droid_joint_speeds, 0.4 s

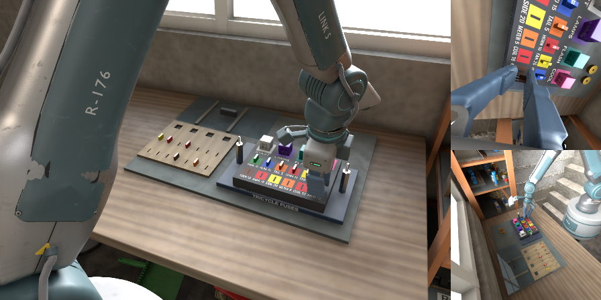R joints 21 29 117 12 22 58, 526 -172 70, 22 0 -98, 98 -1 22, 17. Torso joints 144. Base. Camera -29 -254 559, 71 37 -60, 44 -90 -4

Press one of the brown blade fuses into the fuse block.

[0.00, -0.02, 0.00, -0.01, 0.02, 0.02, 1.00, 0.000, 0.000, 0.000, 0.000]
